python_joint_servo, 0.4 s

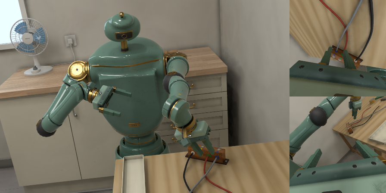R joints 52 34 -35 145 -134 68 9, 411 2 175, 25 93 -27, 87 -34 -36, 110. L joints 109 2 -98 8 119 -130 26, 691 313 83, -17 44 -88, -43 -84 -33, 36. Torso joints 172. Camera 1763 229 708, -93 -9 -35, -6 99 -11
right.servo_j([0.907, 0.599, -0.605, 2.523, -2.335, 1.192, 0.158])
right.gripper.move(0.110)
left.servo_j([1.905, 0.030, -1.705, 0.132, 2.083, -2.268, 0.454])
left.gripper.move(0.036)
torso.move(0.172)

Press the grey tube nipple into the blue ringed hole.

finish()
